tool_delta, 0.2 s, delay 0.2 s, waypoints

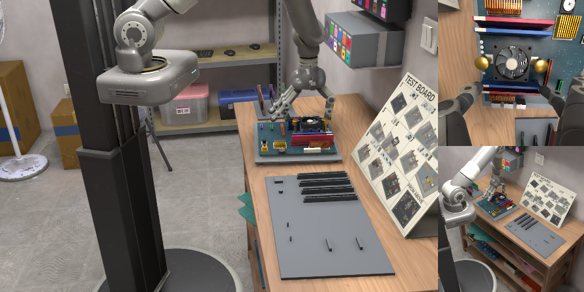R 261 638 1439, 1 100 0, -100 1 6, 112, tips 0 -68 175, 30 119 162, 0 68 177, -30 123 159. Base. Camera 717, -3 46 89, 100 7 0

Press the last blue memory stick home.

R500500508499499500508t500492501i500506494m500502503r500502498 B500500500
